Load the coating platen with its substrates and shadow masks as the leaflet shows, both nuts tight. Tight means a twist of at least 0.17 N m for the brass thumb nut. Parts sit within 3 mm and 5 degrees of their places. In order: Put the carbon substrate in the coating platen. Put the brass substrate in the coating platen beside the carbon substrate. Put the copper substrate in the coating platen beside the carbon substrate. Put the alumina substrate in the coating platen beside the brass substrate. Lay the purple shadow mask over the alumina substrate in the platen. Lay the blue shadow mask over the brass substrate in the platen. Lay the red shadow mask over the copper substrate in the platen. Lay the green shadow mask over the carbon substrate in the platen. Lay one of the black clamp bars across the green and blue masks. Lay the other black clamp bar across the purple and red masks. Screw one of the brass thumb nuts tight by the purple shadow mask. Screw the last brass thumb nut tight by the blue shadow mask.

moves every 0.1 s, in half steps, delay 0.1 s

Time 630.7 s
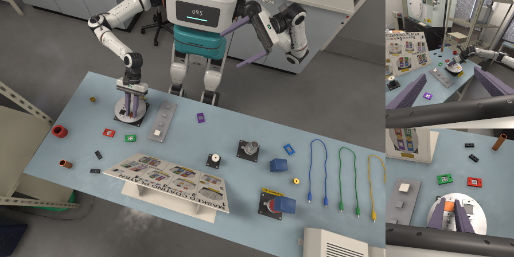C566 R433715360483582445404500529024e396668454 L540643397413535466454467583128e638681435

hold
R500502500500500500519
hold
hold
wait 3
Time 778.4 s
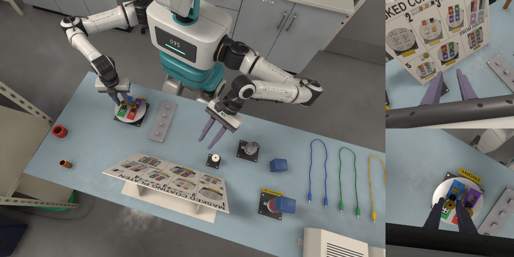C566 R423710374500600500599500513032e378655433 L518682313461582457426500567036e614652356

R500500500500438500500
R500500500499478502500
hold
hold
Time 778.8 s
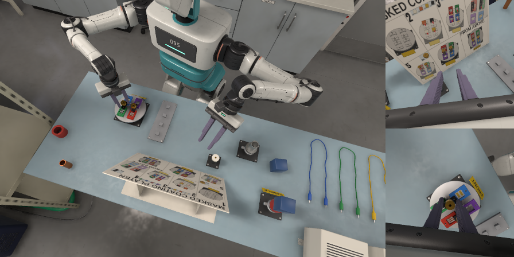C566 R423710374500600500587500550032e378656433 L518682313461582457426500567036e614652356

R500500500500502500468
R500500500500506500500
R500500500500516500500e499494502
R500500500500530500500
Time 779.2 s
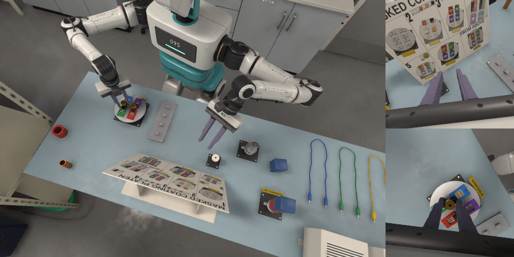C566 R423710374500600500588501547032e378656433 L518682313461582457426500567036e614652356

R500500500501560498500
R497500500500590500500
R497500500500602500500
R496500499500604500500
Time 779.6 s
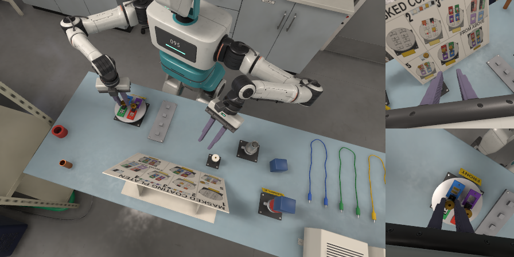C566 R424710374500600500600500497023e378655433 L519682313461582457426500567036e614652356

R496498499500604500500e499492502
R496498499500604500500
R496498499500604500500
R496498499500604500500
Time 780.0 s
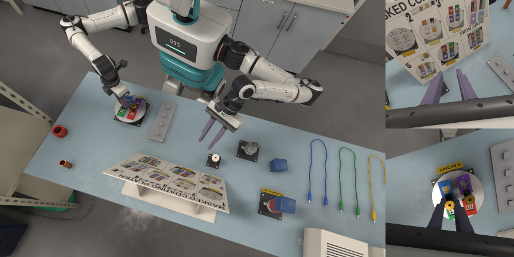C566 R424710374500600500569500427023e378654433 L519682313461582457426500567036e614651356

R496496499500596500500
R494496501500586500500
R494496501500580500500e500488503
R494496501502580501500
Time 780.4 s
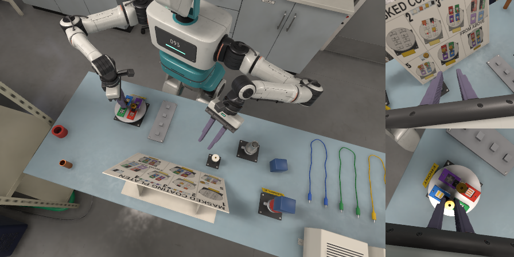C566 R424710374501600500507500400023e378654433 L519682313461582457426500567036e614651356

R494496501502582501500
R497494500500582500500
R500494500499580502500
R500494500500580500500
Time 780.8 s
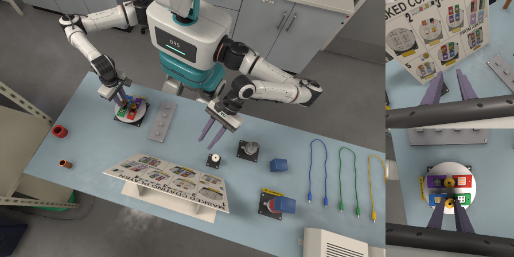C566 R423710374500600500449500414024e378653433 L518682313461582457426500567036e614652356

R501496498500580500500
R500496497500576500500
R498496499499548502500
R498496499499518502500
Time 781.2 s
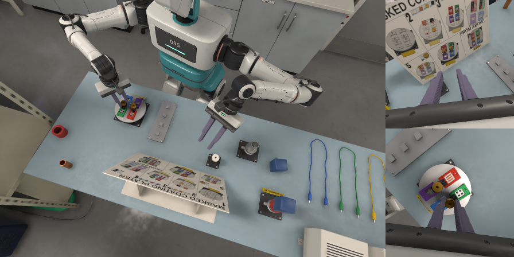C566 R423710374500600501412500453024e378652433 L518682313461582457426500567036e614652356

hold
hold
R498498499500500500525
hold
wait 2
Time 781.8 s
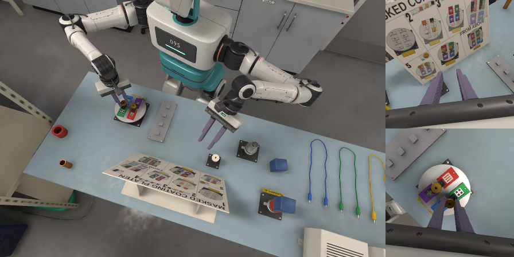C566 R423710374500600500410500456023e378652433 L518682313461582457426500567036e614652356

hold
R500500500500500500500
R500498500
R500480500
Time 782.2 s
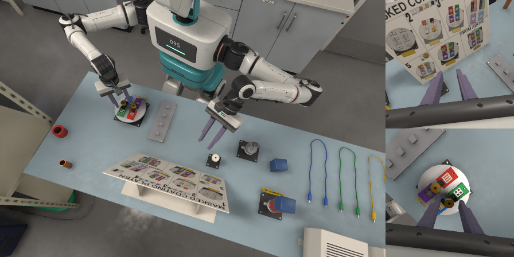C566 R423709374500600500410500456048e378652433 L518682313461582457426500567036e614652356

R502460501
R502442504497500500500
R502430511492500501500
R505428524484500505500
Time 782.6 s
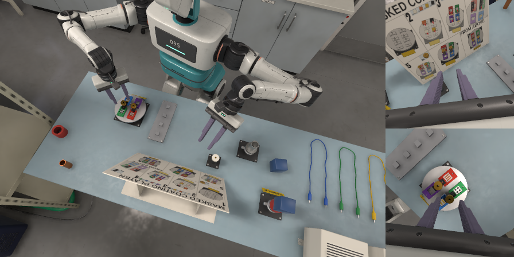C566 R423699374500600498410499456048e378649433 L518682313461582457426500567036e614652356

R510434534475500507500
R512444538473500507500e484470555
R511450540470500508500
R511454540471500509500
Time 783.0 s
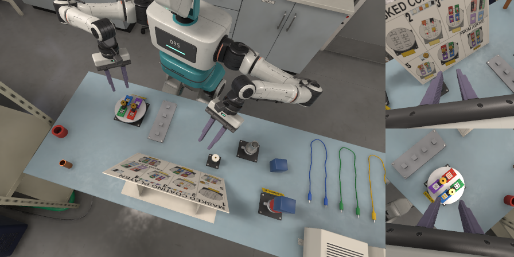C566 R425685382494598479411485458048e376642442 L518682313461582457426500567036e614652356

R510458537473500507500
R507466527479500505500
R506478519488500503500
R504490508494500501500
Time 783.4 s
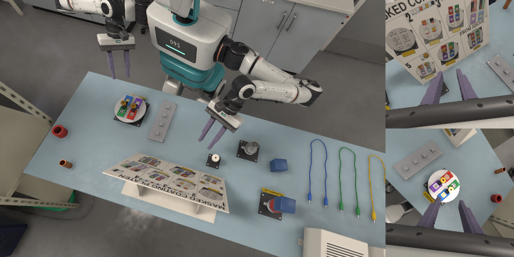C566 R427677389489591460412473462048e374638453 L518682314461582457426500567036e614652356

hold
hold
R500500500
hold
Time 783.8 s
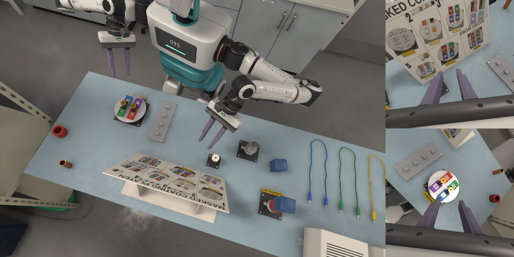C566 R428676390489591459412472462048e374637455 L518682313461582457426500567036e614652356

hold
hold
hold
hold
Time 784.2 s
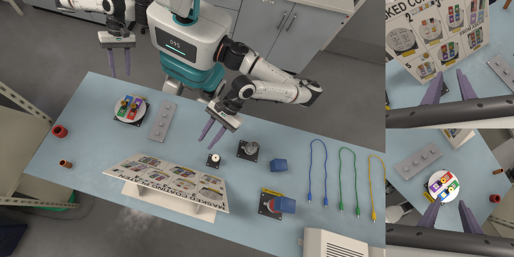C566 R428676390489591459412472462048e374637454 L518682313461582457426500567036e614652356

hold
hold
hold
hold
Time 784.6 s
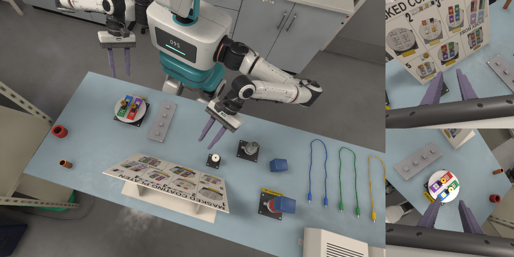C566 R428676390489591459412472462048e374637454 L518682313461582457426500567036e614652356

done
